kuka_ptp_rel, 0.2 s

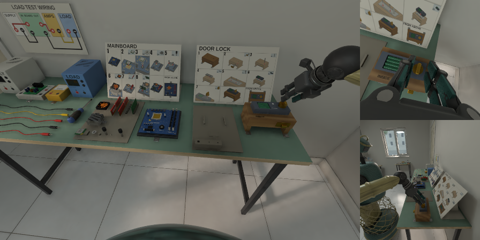R joints 115 69 77 119 77 70 49, 744 -344 977, 57 4 -82, 7 -100 0, 32. Torso joints 488. Camera 132 12 1342, 73 12 -68, 16 -99 0

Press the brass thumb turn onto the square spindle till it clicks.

PTP_REL {A1 2.60, A2 1.09, A3 0.94, A4 1.51, A5 2.34, A6 2.59, A7 -0.29}
